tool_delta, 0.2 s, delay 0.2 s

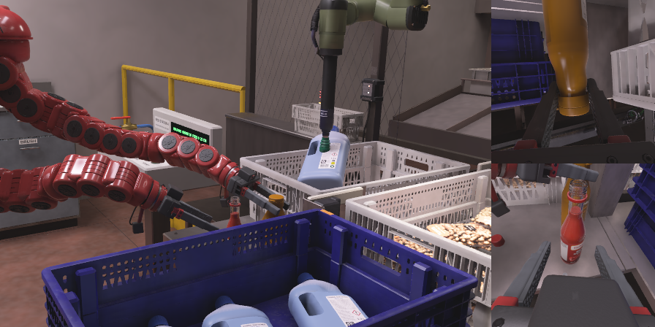R -76 448 1145, 83 50 24, 28 0 -96, 62. L 94 417 1183, 78 34 -53, 56 0 83, 37. Camera 570, 1 25 97, 100 -2 0

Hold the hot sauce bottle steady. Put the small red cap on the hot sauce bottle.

R500500500500501500500 L503500505499500499496
